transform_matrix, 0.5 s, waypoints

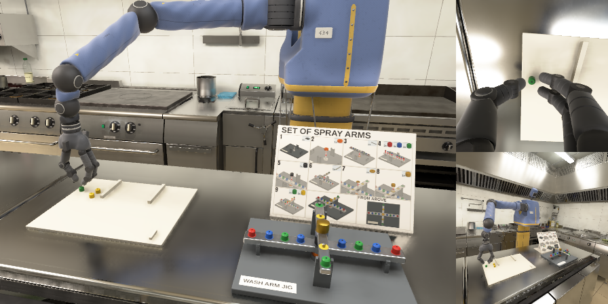R 618 -910 61, 0 0 -100, 3 100 0, 24, tips 0 -24 177, 15 22 178, -15 23 179. Base. Camera 1563 -193 565, -92 -17 -36, -18 98 0
matrix: -0.999 0.033 0.000 0.618 0.033 0.999 0.003 -0.910 0.000 0.003 -1.000 0.061; gripper: 0.024; thumb: 0.000 -0.024 0.177; index: 0.015 0.022 0.178; middle: -0.015 0.023 0.179
base: 0.000 0.000 0.000

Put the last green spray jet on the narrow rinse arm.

matrix: -1.000 0.024 0.000 0.617 0.024 1.000 0.003 -0.913 0.000 0.003 -1.000 0.056; index: 0.015 0.023 0.178; middle: -0.015 0.023 0.178
